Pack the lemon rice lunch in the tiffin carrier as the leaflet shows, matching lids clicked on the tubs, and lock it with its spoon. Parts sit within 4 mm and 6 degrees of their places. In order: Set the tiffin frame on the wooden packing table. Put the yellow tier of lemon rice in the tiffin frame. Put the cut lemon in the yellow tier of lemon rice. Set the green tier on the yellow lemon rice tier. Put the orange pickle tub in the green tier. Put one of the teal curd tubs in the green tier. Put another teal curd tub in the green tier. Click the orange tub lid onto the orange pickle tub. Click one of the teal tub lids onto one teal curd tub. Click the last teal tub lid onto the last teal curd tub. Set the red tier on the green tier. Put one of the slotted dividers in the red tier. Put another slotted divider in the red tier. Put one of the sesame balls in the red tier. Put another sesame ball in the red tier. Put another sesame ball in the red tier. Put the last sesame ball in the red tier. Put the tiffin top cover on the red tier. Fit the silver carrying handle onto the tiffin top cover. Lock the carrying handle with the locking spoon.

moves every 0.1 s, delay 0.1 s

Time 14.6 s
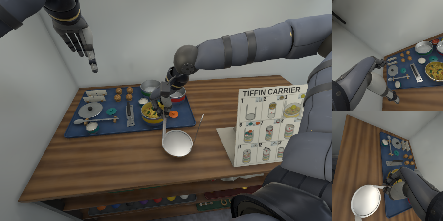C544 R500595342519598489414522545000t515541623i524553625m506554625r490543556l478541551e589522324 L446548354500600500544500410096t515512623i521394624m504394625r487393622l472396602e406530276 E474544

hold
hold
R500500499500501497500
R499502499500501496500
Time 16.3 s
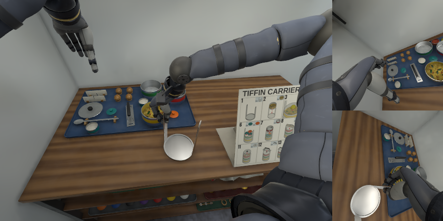C544 R501603342524596489416526547000t515541623i524553624m506554625r490543556l478541551e585522327 L446548354500600500544500410096t515512623i521394624m504394625r487393622l472396602e406530276 E474544

hold
R500500499500500500500t504534481i496484493m499482490
Rt501516494i498493497m499492496
Rt500499500i499501500m500501500
R499500500t500499500i497503500m501502500
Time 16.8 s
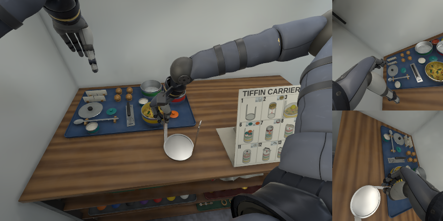C544 R500603342523597489416525547000t515540624i526552624m505553625r490543556l478541551e585522327 L446548354500600500544500410096t515512623i521394624m504394625r487393622l472396602e406530276 E474544

Rt501498500i500503500m501503500
Rt500497499i500504500m500504500
Rt500490500i500511501m500511501r500498503l500500502
R500500500t500487500i499511501m500511501r501497504l500499503
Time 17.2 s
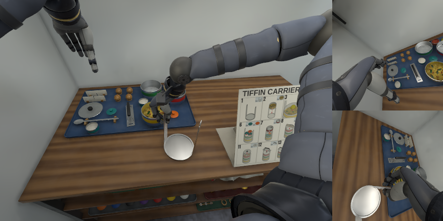C544 R500603342523597489416526547004t515537624i525556624m506556625r490543556l478541551e585522327 L446548354500600500544500410096t515512623i521394624m504394625r487393622l472396602e406530276 E474544

Rt500490500m500508500r500498506l501498506
Rt500496500
Rl500500503
Rr500500502l500500502
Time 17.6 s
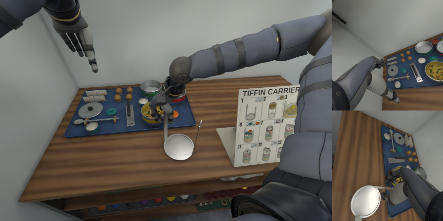C544 R500603342524596489416526547026t515525624i524567625m506567625r490540562l479540556e585522327 L446548354500600500544500410096t515512623i521394624m504394625r487393622l472396602e406530276 E474544

Rr500500502l500500502
Rr500500502l501499502
Rr500500502
Rr500500502
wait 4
R500500501
hold
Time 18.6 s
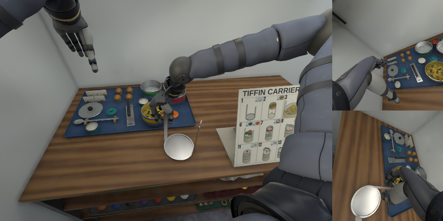C544 R500603342524596489416526547026t515526624i524567625m506567625r490540566l479539559e585522327 L446548354500600500544500410096t515512623i521394624m504394625r487393622l472396602e406530276 E474544

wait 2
Li500499500
Lt500505498i500493497m500497498r500499500
Lt500513493i500485492m500489494r500493496l500497498
Lt501519488i500480487m500483489r500485491l499491494
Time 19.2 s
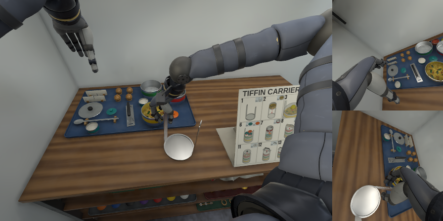C544 R500603342524596489416526547026t515526624i524567625m506567625r490540566l479539559e585522327 L446548354500600500544500410096t515514622i521392623m504392624r487392621l472396602e406530276 E474544

Lt500519486i500481486m500483488r500483488l498483486
Lt499513489r500484487l498482483
Li500494493m500491493
Lt500502497r500494495
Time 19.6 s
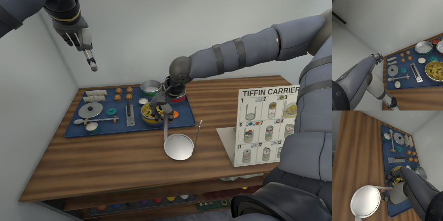C544 R500603342524596489416526547026t515526624i524567625m506567625r490540566l479539559e585522327 L446548354500600500544500410096t515536607i521371609m504373611r487372607l470377586e406530276 E474544

Lr500497498
R500497499 Lt500496504i500505504m500505504r500504504l501504504
R500488499 Li500505504l501504504
R500476500 Li500504504r500505504
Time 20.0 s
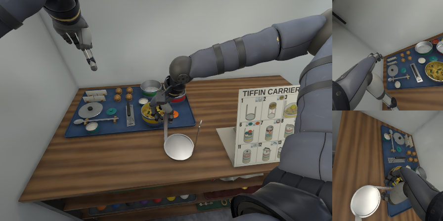C544 R501601342524596489416526547026t515526624i524567625m506567625r490540566l479539559e585521326 L446548354500600500544500410096t515534609i521374610m504374612r487373608l470379587e406530276 E474544

R500463500 Lt500498502i500500501m500501500l500501501
R500456500 L501501500t500491505i500505503m500503501
R500457500 L504506502500501500500t500498501i500501501m500500501
R503463499500501500500 L510514505500503500500t500493504i500506503m500503502
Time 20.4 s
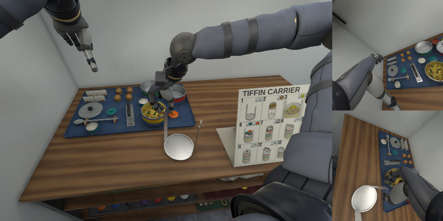C544 R500586342524597489416526547026t515526624i524567625m506567625r490540566l479539559e587517323 L446549354500600500544500410096t515528613i521377613m504376613r487375609l470380588e406530276 E474544

R511473498501503502500e516500490 L516523509500505500500t500504497i500498499m500499500
R522482497501506503500e528510487 L522530512500507500500t500503498
R536487496501510505500 L527536514500509500500t500504498
R547488494502514507500 L529539515500509500500
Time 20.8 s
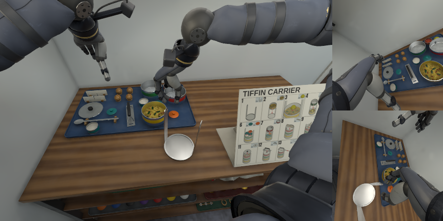C544 R507575341520597489418523553026t515526624i524567625m506567625r490540566l479539559e594517318 L454559358500600500536500407096t515530612i521376612m504376614r487375609l470380588e409535279 E474544

R552488492503515508500 L529539516501509500500
R553489492503515507500 L530539515501509500500
R552491492503516507500 L529539516500509500500e518518510
R552491492503516507500 L529539516500510500500e517514508
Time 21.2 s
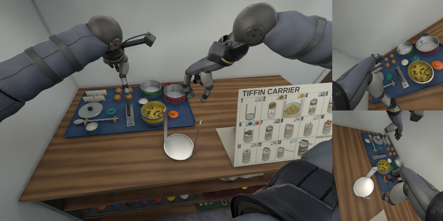C544 R528570338505599491430510571026t515526624i524567625m506567625r490540566l479539559e616535305 L467576365500600500523500403096t515531612i521376612m504376614r487375609l470380588e415545284 E474544

R553491492504516506500 L528540516500509499500e519509508
R554491491505516505500e505569479 L528540515501509499500e519513509
R554492491505517505500e498561480 L526541515501509500500e522520508
R553491491505517505500e494550482 L525540514501508500500
